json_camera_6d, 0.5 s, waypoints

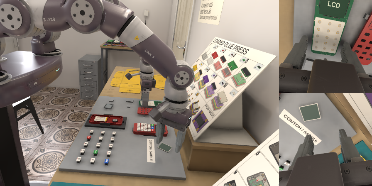R 91 155 579, -7 92 39, 83 27 -49, 54. L 25 39 943, -6 92 39, 4 39 -92, 70. Base. Camera 1274, 7 -92 -39
{"right": {"position": [0.091, 0.155, 0.579], "rotation": [0.557, -0.287, 0.779, 0.828, 0.271, -0.492], "gripper": 0.054}, "left": {"position": [0.025, 0.039, 0.943], "rotation": [0.997, 0.041, 0.061, 0.041, 0.389, -0.921], "gripper": 0.070}, "base": [0.000, 0.000, 0.000]}

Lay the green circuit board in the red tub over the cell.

{"right": {"position": [0.091, 0.155, 0.579], "rotation": [0.557, -0.287, 0.779, 0.828, 0.271, -0.491], "gripper": 0.054}, "left": {"position": [0.025, 0.043, 0.944], "rotation": [0.997, 0.036, 0.069, 0.049, 0.389, -0.920], "gripper": 0.052}, "base": [0.000, 0.000, 0.000]}
